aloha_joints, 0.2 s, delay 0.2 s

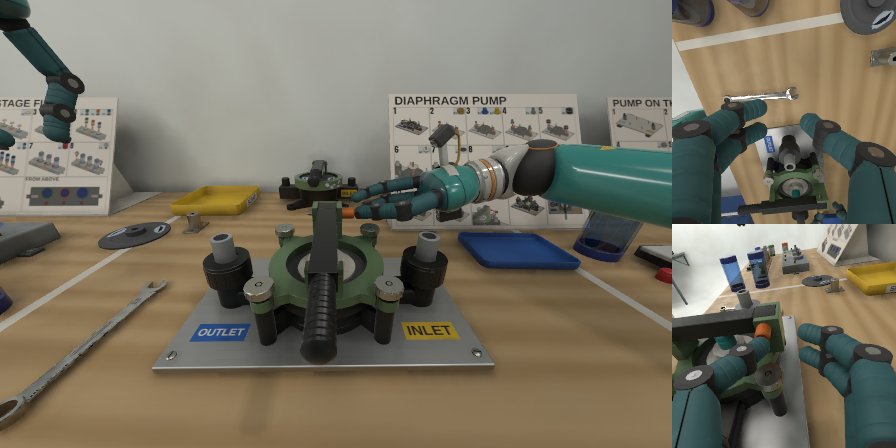R joints 50 43 -39 80 -48 60 -166, 499 -42 101, -4 97 -22, 100 2 -9, 25, tips 0 -21 145, 12 20 146, -12 21 147. L joints 100 83 -78 108 -73 89 35, 431 296 207, 1 -1 -100, 98 -19 1, 28, tips 0 23 145, 12 -23 147, -12 -23 147. Torso joints 478. Base. Head 0 25. Camera 200 -1 215, 91 0 -42, 0 -100 0
[1.746, 1.451, -1.360, 1.884, -1.282, 1.562, 0.617, 0.23, 0.000, 0.023, 0.145, 0.012, -0.023, 0.147, -0.012, -0.023, 0.147, 0.875, 0.757, -0.679, 1.397, -0.843, 1.049, -2.889, 0.20, 0.000, -0.021, 0.145, 0.012, 0.020, 0.146, -0.012, 0.021, 0.147, 0.478, 0.000, 0.000, 0.000, 0.000, 0.438]

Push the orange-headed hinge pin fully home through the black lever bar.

[1.747, 1.451, -1.360, 1.884, -1.282, 1.562, 0.618, 0.23, 0.000, 0.022, 0.145, 0.012, -0.023, 0.146, -0.012, -0.022, 0.147, 0.871, 0.774, -0.670, 1.401, -0.837, 1.061, -2.888, 0.20, 0.000, -0.022, 0.145, 0.012, 0.020, 0.147, -0.012, 0.021, 0.147, 0.478, 0.000, 0.000, 0.000, 0.002, 0.437]
